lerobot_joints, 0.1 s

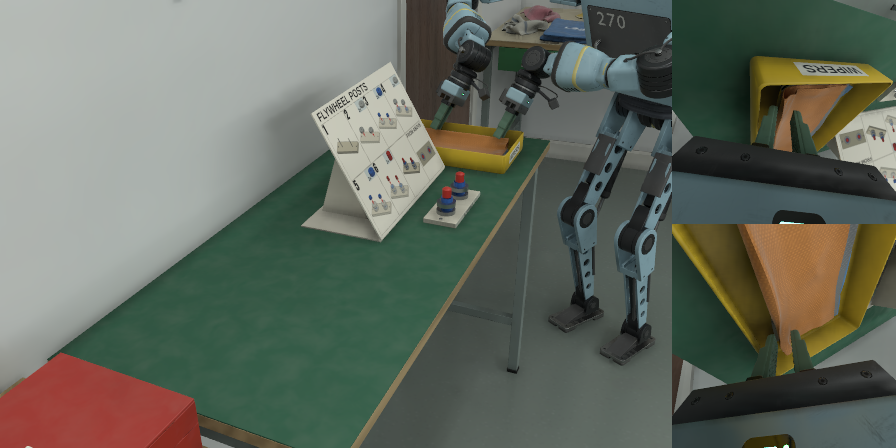R joints 104 33 -109 92 50 -64 -41, 605 -202 50, 49 -12 -86, 80 46 39, 20. L joints 85 9 -89 92 -144 78 22, 518 -47 48, 49 -11 -86, 80 45 40, 20. Torso joints 456. Base. Camera 1846 1229 721, -47 -75 -46, -84 55 -4
{"right_j1.pos": 103.6, "right_j2.pos": 32.9, "right_j3.pos": -108.5, "right_j4.pos": 91.5, "right_j5.pos": 49.8, "right_j6.pos": -63.6, "right_j7.pos": -41.0, "right_grip.pos": 18, "left_j1.pos": 85.5, "left_j2.pos": 9.4, "left_j3.pos": -89.1, "left_j4.pos": 91.7, "left_j5.pos": -144.0, "left_j6.pos": 77.7, "left_j7.pos": 21.9, "left_grip.pos": 18, "t1.pos": 455.6, "forward.pos": 0.0, "left.pos": 0.0, "turn_left.pos": 0.0}

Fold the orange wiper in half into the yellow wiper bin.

{"right_j1.pos": 106.0, "right_j2.pos": 32.7, "right_j3.pos": -109.2, "right_j4.pos": 92.1, "right_j5.pos": 52.7, "right_j6.pos": -65.1, "right_j7.pos": -42.2, "right_grip.pos": 18, "left_j1.pos": 86.5, "left_j2.pos": 9.7, "left_j3.pos": -87.5, "left_j4.pos": 92.6, "left_j5.pos": -141.3, "left_j6.pos": 78.8, "left_j7.pos": 21.1, "left_grip.pos": 18, "t1.pos": 455.4, "forward.pos": 0.0, "left.pos": 0.0, "turn_left.pos": 0.0}
